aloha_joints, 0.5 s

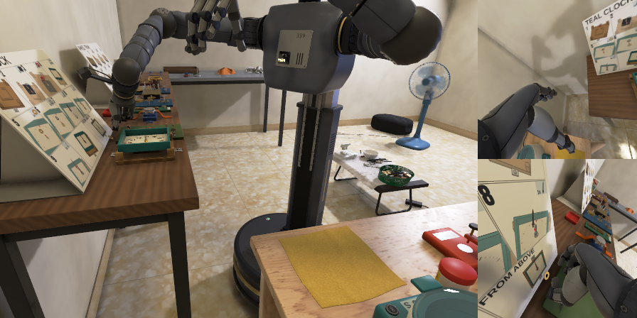R joints 97 30 -121 75 -102 95 -18, 604 -325 890, 20 -9 -98, -39 -92 0, 15, tips 17 26 106, 17 68 108, 6 43 74, -10 40 66, -21 39 60. L joints 86 33 -54 98 58 -103 50, 591 156 1153, 0 0 -100, -100 0 0, 96, tips 15 12 123, 21 -106 124, 4 -106 125, -13 -107 122, -28 -104 102. Torso joints 680. Base. Camera 946 544 1166, -67 -63 -40, -69 72 2
[1.506, 0.579, -0.941, 1.704, 1.006, -1.802, 0.869, 1.00, 0.015, 0.012, 0.123, 0.021, -0.106, 0.124, 0.004, -0.106, 0.125, -0.013, -0.107, 0.122, -0.028, -0.104, 0.102, 1.686, 0.519, -2.118, 1.306, -1.772, 1.658, -0.307, 0.15, 0.017, 0.026, 0.106, 0.017, 0.068, 0.108, 0.006, 0.043, 0.074, -0.010, 0.040, 0.066, -0.021, 0.039, 0.060, 0.680, 0.000, 0.000, 0.000]

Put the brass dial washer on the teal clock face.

[1.505, 0.579, -0.941, 1.703, 1.007, -1.801, 0.868, 1.00, 0.015, 0.012, 0.123, 0.021, -0.106, 0.124, 0.004, -0.106, 0.125, -0.013, -0.107, 0.122, -0.028, -0.104, 0.102, 1.640, 0.461, -2.109, 1.208, -1.764, 1.670, -0.191, 0.15, 0.017, 0.025, 0.106, 0.018, 0.068, 0.108, 0.006, 0.043, 0.074, -0.010, 0.040, 0.066, -0.021, 0.039, 0.059, 0.680, 0.000, 0.000, 0.000]
